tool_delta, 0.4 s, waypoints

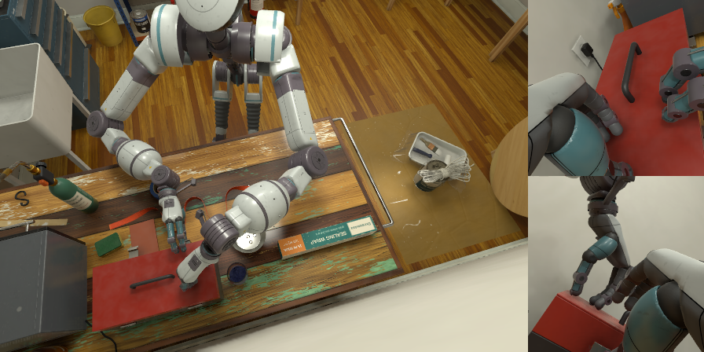R -287 1008 237, 20 58 -79, 15 -81 -56, 71, tips 21 11 153, 30 103 155, 6 103 154. L -217 994 139, 0 100 0, 70 0 71, 40, tips 22 -28 154, 30 -88 155, 6 -89 154. Base. Camera 1192, 0 90 44, 100 0 0

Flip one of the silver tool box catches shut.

R499504510499500500486t501504501i500500500m500500500 L500500508500500500503t501502500i501500499m500501500 B500500500
